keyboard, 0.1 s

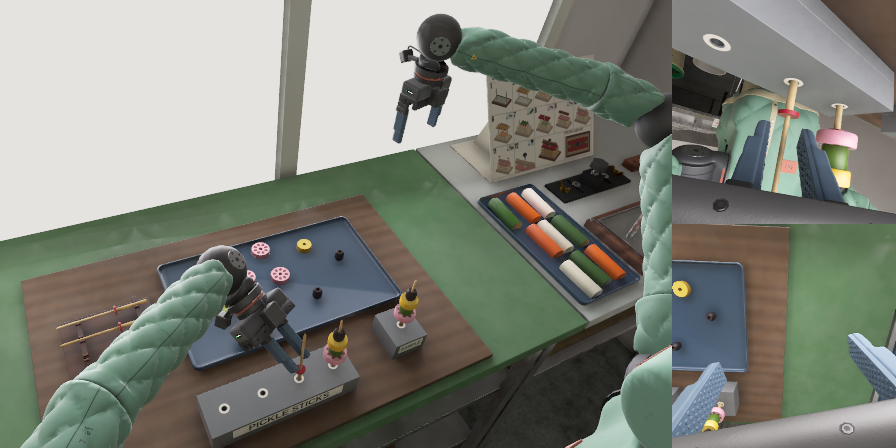R 253 611 1000, 0 100 0, 73 0 69, 110. L 29 820 525, 69 58 -43, 53 0 85, 26. Base. Camera 1809, 8 67 73, 99 -12 0

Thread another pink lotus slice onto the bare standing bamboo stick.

L> a10 r5 w8
